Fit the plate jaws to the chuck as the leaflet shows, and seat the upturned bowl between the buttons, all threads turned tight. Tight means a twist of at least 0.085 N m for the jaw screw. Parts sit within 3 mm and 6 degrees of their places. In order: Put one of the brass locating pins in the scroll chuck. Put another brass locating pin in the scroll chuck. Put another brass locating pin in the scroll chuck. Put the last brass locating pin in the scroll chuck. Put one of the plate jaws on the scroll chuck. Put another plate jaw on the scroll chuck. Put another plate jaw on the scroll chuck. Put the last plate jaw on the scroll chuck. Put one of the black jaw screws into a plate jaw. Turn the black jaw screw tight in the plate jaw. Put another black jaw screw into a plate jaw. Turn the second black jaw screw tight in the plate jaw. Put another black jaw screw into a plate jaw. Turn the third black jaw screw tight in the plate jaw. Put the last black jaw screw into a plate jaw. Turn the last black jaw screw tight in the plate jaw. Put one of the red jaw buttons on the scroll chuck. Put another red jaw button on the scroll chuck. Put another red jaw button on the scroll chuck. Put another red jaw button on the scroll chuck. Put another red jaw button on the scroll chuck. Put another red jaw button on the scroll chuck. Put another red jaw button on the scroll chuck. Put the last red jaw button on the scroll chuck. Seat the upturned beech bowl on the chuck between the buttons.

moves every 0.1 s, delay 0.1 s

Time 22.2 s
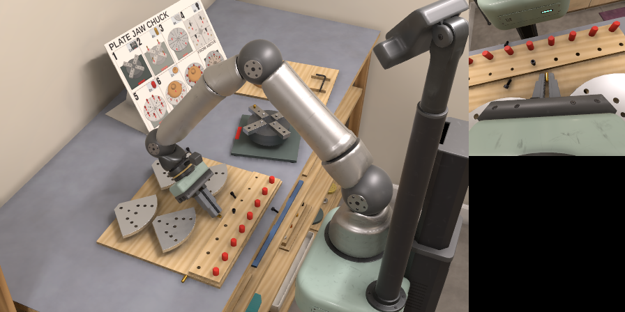C540 R494797542561568460445500416007e519690556

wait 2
R501490501501500501500
R503480505502499503500
R512477517505495510500
R521480530509490517500
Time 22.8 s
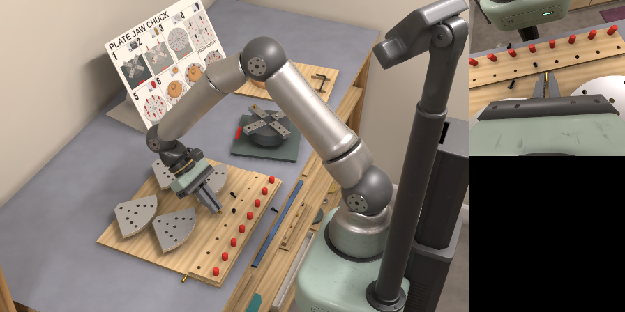C540 R496791544559572463447500416007e526683553

R526483537512488521500
R526487539512488523500
R526489539510488524500
R527489539509487524500
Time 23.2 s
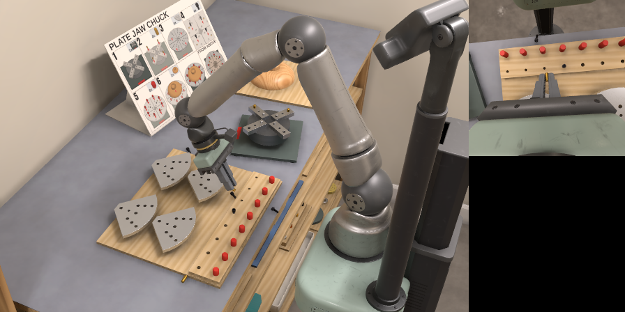C540 R507785560536592485462499407007e550666544

R527489539508488524500
R526489538506488524500
R525489536505488524500
R524490534504489523500
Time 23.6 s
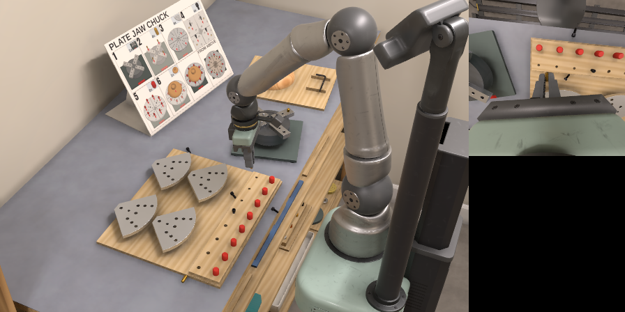C540 R517780575506600498478499402007e566660536

R522491533503490522500
R521491532502490521500
R522491532502489521500
R523491533501489522500
